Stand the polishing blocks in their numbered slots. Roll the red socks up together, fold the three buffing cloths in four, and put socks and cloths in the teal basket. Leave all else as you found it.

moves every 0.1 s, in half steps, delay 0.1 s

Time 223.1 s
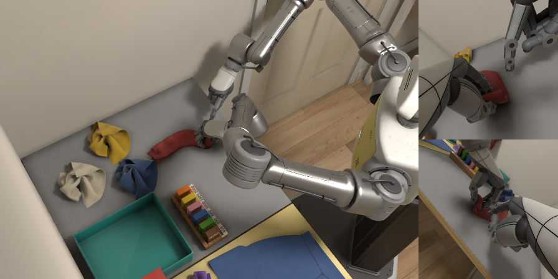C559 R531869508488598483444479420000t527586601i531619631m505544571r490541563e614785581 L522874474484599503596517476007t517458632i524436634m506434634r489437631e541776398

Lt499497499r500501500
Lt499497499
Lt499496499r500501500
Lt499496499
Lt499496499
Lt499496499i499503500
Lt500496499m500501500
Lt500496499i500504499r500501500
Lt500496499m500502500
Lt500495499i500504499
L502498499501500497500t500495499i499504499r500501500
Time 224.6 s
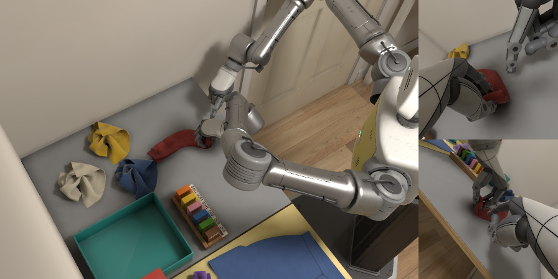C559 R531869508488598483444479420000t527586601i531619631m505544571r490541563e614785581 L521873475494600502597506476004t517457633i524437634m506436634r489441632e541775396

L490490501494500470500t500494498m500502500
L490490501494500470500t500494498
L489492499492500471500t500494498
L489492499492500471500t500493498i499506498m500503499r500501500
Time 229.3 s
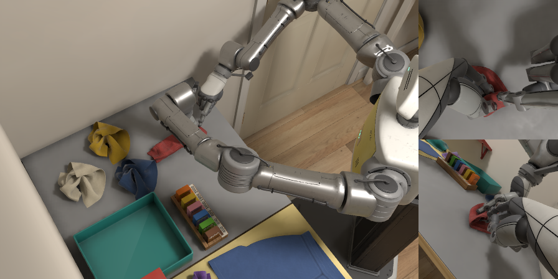C559 R520870500480594472446466423000t527586601i531619631m505544571r490541563e609796579 L511871477564575484573434481002t517458634i525440636m506440635r489446632e539797405

R500518494 Lt501488496
R501520496 Lt501488496
R501520496 Lt501488496
R501520497 Lt501488496
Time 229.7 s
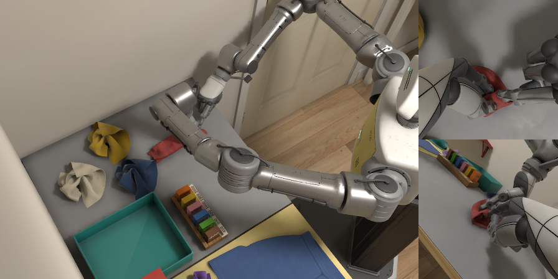C559 R519874500480594472446466423000t527586601i531619631m505544571r490541563e607798578 L511871477564575484573434481002t517458634i525440636m506440635r489446632e539797405

R501518497500502500500i500499500 Lt501488496
R501516497 Lt501488496
R501512497 Lt501489496
Ri500497501 Lt501489496
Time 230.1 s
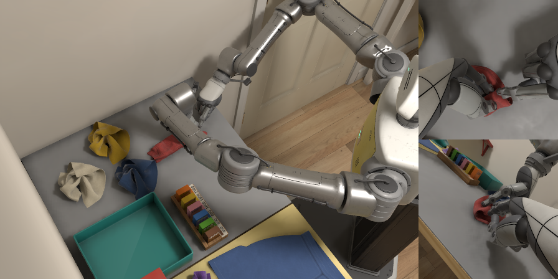C559 R519877500480594472446465424000t527586601i531621630m505544571r490541563e607800578 L511871477564575484573434481003t517457634i525438636m506440635r489446632e539797405

Ri500496502 Lt501489496
Ri500495502 Lt501489496
Lt501489496
Ri500494502 Lt501490496
Lt501490497
Lt501490497
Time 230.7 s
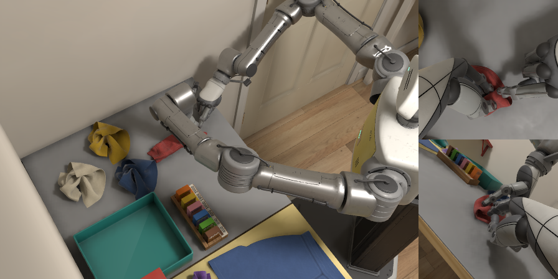C559 R519878500479593471446464424000t527586601i531620631m505544571r490541563e607802578 L511871477564575484573434481002t517457634i525437636m506440635r489446632e539797405

Lt501490497
Lt501489497
Lt501489496
Ri500501500 Lt501489496
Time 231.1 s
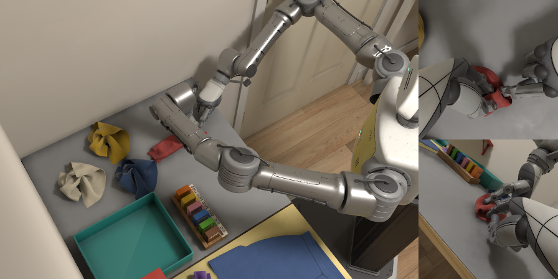C559 R519879500480594472445465424000t527586601i531615632m505544571r490541563e607801578 L511871477564575484573434481002t517457634i525439636m506440635r489446632e539797405

Ri500502500 Lt501489496m500504498
L502500499t501489496
Ri500502499 L500500500503500508500t501490497i498508498r500499500
Ri500502499 L499498498505500521500t500495498i499505498m500502499r500497500
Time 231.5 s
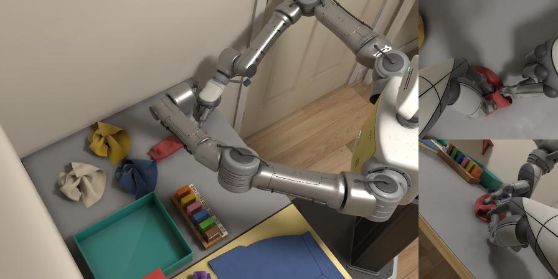C559 R519879500480594472445466424000t527586601i531616632m505544571r490541563e607801578 L511871477563576484573435481002t517457634i525439636m506440635r489446632e539797405

L499494498508500531500t500502500i499500499m501499500r500492500
Ri500503499 L502492499508500531500t499504500i500498499m501498500r500492500
L500494500507500527500m500498500
R503500495 L497496499506500523500t499504500i500497500m500496500r500496500e502474489
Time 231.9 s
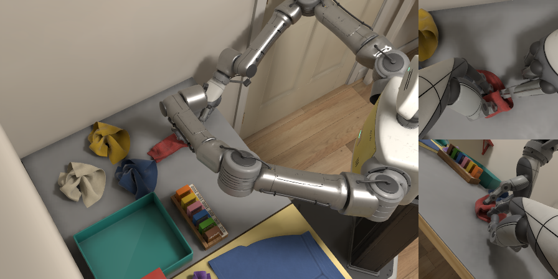C559 R519878500480594472445466424000t527586601i531618632m505544571r490541563e607801578 L510871477549586488583449478006t517461634i525438635m507438635r489439632e538791400

Ri501501499 L497498499506500523500r500497500
R503498495502498499500 L497496499507500527500t500503500i500498500r500497500
R503498495 L500498500508500529500t500503500i500498500m500498500r500497500
R502498493 L500498500508500529500
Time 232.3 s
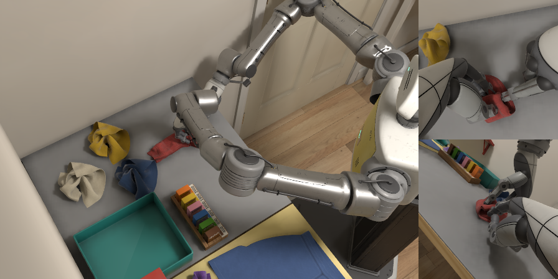C559 R519879499481594473446466423000t527586601i531619631m505544571r490541563e606801577 L508871478531595492592468476015t516465635i525435635m507435635r489434632e539785397

L499498498506500525500t500503499i500497500m500498500r500497500
R501498496 L499498498506500523500i500498500m500498500
R501500496 L499500498506498523500t500503499i500497500m500497500r500497500
R502500493 L500500500506498523500t500502500
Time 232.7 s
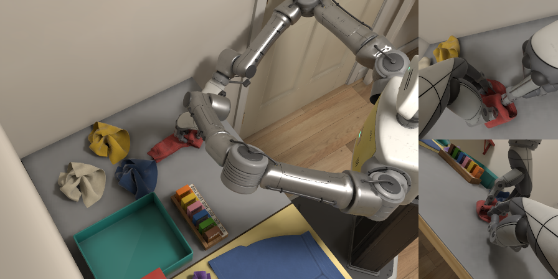C559 R519879499481594473446466423000t527586601i531619631m505544571r490541563e606801577 L507871478513599497596487475021t515469634i525432635m507432635r489431632e540779396

R503498495502500499500 L500498500506500523500t499503500i500497500m500497500r500497500
R503498495 L498498501505500521500
Ri500500501 L500498500504500518500i500498500m500498500
hold
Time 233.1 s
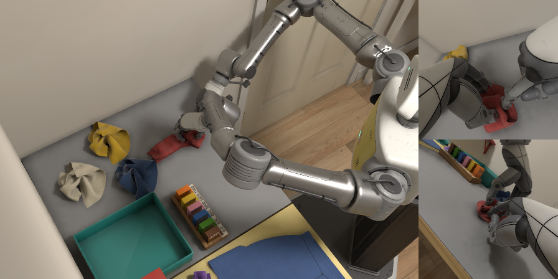C559 R519879498481594473446467423000t527586601i531619631m505544571r490541563e605800576 L506871479498600501597503476028t515473634i525429635m507429635r489428632e541775397

L501498497i500501500m500501500r500501500
Lt500494499i500503499m500502499r500504500
Ri501501499 Lt501490498i499506499m500503499r500506500
Lt501489498i499506499m500503499
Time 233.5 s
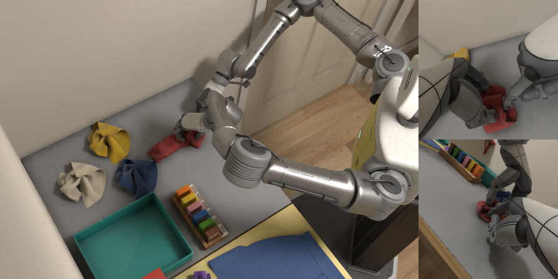C559 R518879498481594473446467423000t527586601i531618632m505544571r490541563e605800576 L506871479495600502597505476025t515471633i525430635m507430635r489430632e541775398

Lt500492498
Lt500497500m500502500r500502500
Lt499500500i501500500r500502500
Lt499502501i501499500r500503500
Lt499502501
R502494499i500501499 Lt499503501i500499501m500500501
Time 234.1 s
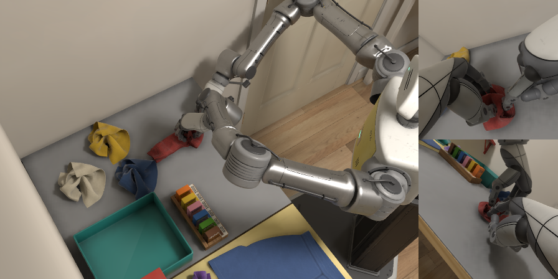C559 R519879498481594473446467423000t527586601i531618631m505544571r490541563e605800576 L506871479495600501597505476014t516464632i525435634m507433634r489436632e541775398

R504488505 Li500499501
R502480512498500501500i500502499 Lr500501500
R501474515i500501500 L502498499m500501500
R498470511498500501500i500500501
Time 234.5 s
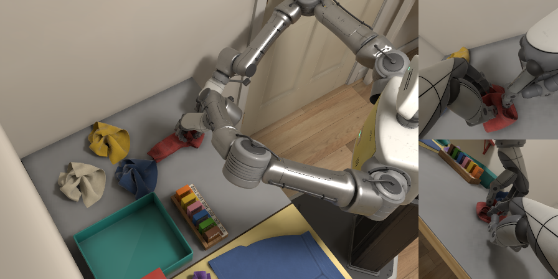C559 R519877500481594473446467423000t527586601i531619630m505544571r490541563e607801578 L506871479495600502597505476017t516467633i525433635m507433635r489437632e541775398

R491466505
R491472497 Lt500501501r500501500
R490482491
R494492487i500499500
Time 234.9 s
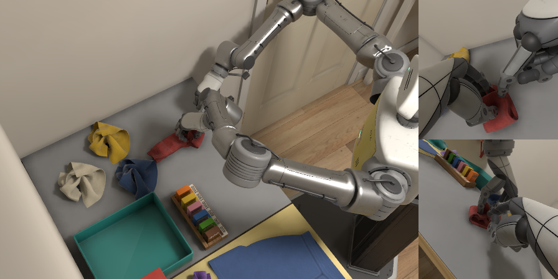C559 R517871502481594472446466423000t527586601i531619631m505544571r490541563e608801579 L506871479495600501597505476018t516467634i525433635m507434635r489438632e541775398

Lt500499500i500501500m500501500r500501500
hold
hold
Li500501500r500501500
hold
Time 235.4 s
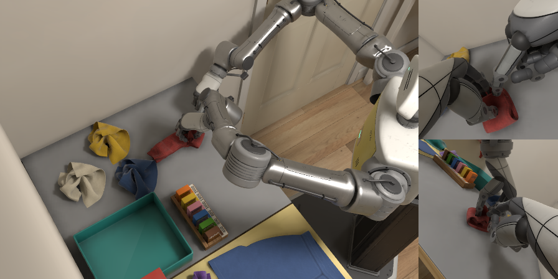C559 R516870500481594472446466423000t527586601i531618631m505544571r490541563e607801578 L506871479495600501597505476016t516467634i525435635m507435635r489440632e541775398

R501498497
R503498501e497498497 Lt500499500
R504498507 L503498495499500498500i500499500r500497500
R504496511 L503500495496500489500i500498500m500499500r500493500
R506498511 L501500496494500477500m500498500r500493500
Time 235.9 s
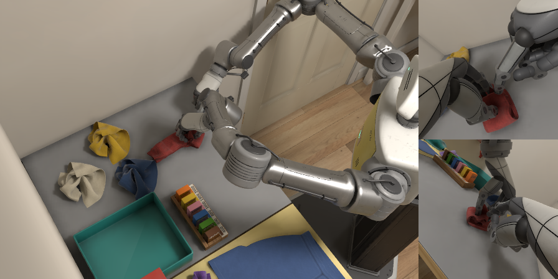C559 R516870502481594472446466423000t527586601i531618631m505544571r490541563e607800578 L506871478496600501597504475016t516466634i525434635m507435635r489438632e541775398

R506498511 L497500499494500468500i500498500m500498500r500495500
R506498511 L496498499493500466500
R504496511500502500500 L496498501493500466500t500501500i500499500m500498500r500498500
R504496513 L498500501493500466500i500499500m500499500
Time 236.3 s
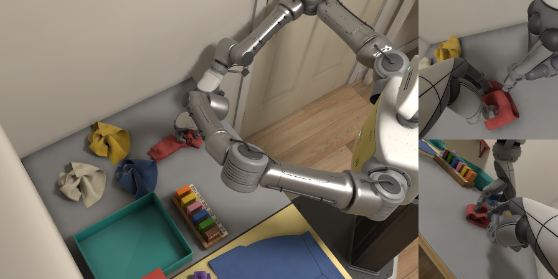C559 R517870504481594472446466423000t527586601i531618631m505544571r490541563e610801580 L506871478518598495595482476018t516466634i525432635m507432635r489432632e540779397

R506496513 L499498498495500472500t499504500i500497500m500497500r500497500
R506498513 L501496497495500479500
R506496511 L504494499496500482500i500497500m500497500r500497500
R506498511 L506494498497502486500t500503500i500497500m500497500r500497500
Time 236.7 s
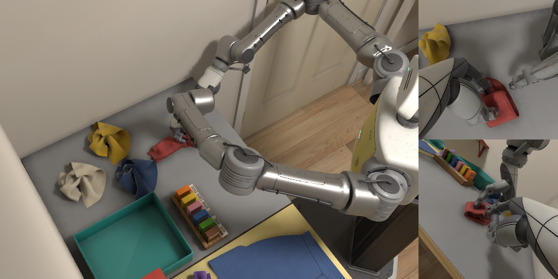C559 R517870508480594472445466424000t527586601i531618631m505544571r490541563e612802581 L506871478536593491590463478024t515470634i525429635m507429635r489429632e539785398

R505498509 L505494496498502488500i500497500m500497500r500497500
L505494496498500488500t499504500i500496500m500496500r500496500
L505496496t500502500i500498500m500498500r500498500
L508496497500500500500t499505500i500496500m500496500r500496500
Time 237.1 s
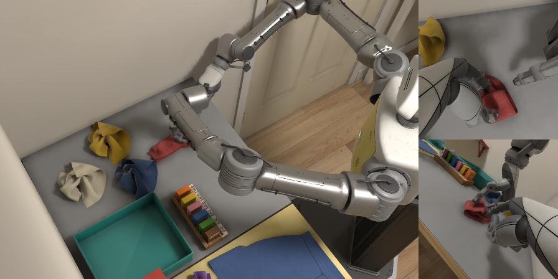C559 R518870509480594472445466424000t527586601i531618631m505544571r490541563e613803582 L507870478544589489586454478032t515473634i525425635m507425635r489425632e539788399

R501498497 L509496495499500504500t500503500i500498500m500498500r500498500e503488501
L509496495500500506500t499505500i500495500m500495500r500495500
L507496496502500506500t500502500i500498500m500498500r500498500
L508496497502500506500t499504500i500496500m500495500r500495500
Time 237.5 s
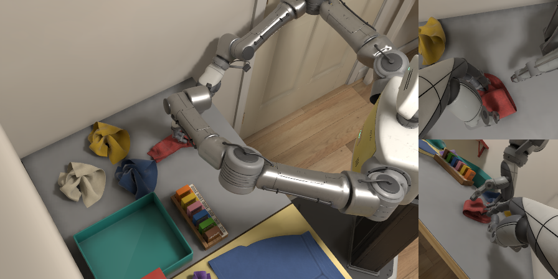C559 R518870509480594472445466424000t527586601i531618631m505544571r490541563e613803582 L509870478542590489587457478040t514477634i525421635m507421635r489420632e539786399

L508496497t500502500i500498500m500498500r500498500
L508498497501500504500t499505500i500495500m500495500r500495500
L509498495503500508500t500502500i500498500m500499500r500498500
L511500494505500515500t499505500i500496500m500496500r500496500
